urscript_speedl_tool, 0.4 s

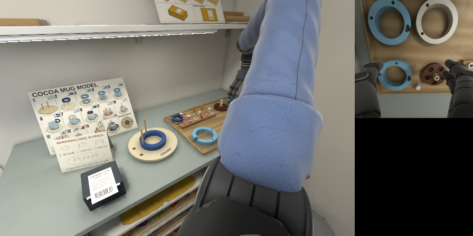R 422 410 951, 1 100 -5, -87 -2 -49, 147, tips 0 -85 177, 15 84 178, -15 84 178. Base. Head -60 32. Camera 527, 0 53 85, 100 0 0

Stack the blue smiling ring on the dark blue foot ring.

speedl(in_tool([-0.051, -0.050, 0.014, -0.05, -0.01, -1.44]), a=5)
rq_move(9)
set_thumb([0.000, 0.000, 0.000])
set_index([0.000, 0.000, 0.000])
set_middle([0.000, 0.000, 0.000])
set_base([0.000, 0.000, 0.000])
set_head([0.00, 0.00])
